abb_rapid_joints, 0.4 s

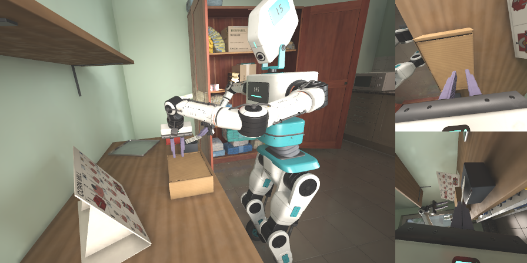R joints 36 92 -95 95 33 58 -54, 378 -368 883, 65 73 -19, -27 -1 -96, 0. L joints 81 22 -75 70 91 -83 -43, 562 47 949, 0 -34 -94, 100 0 0, 27. Torso joints 375. Base. Camera 595 823 1296, -16 -94 -30, -98 19 -6
T_ROB_R: MoveAbsJ [35.7,91.8,-94.7,94.7,33.1,57.6,-54.4], vmax, fine, tool0;
T_ROB_R: g_MoveTo 0.2;
T_ROB_L: MoveAbsJ [80.5,21.6,-74.9,70.0,91.4,-83.1,-43.3], vmax, fine, tool0;
T_ROB_L: g_MoveTo 27.5;
Set_torso [375.1];
Set_base [0.0,0.0,0.0];

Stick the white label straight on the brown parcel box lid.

T_ROB_R: MoveAbsJ [41.3,101.4,-94.9,103.5,27.3,53.5,-44.5], vmax, fine, tool0;
T_ROB_R: g_MoveTo 0.0;
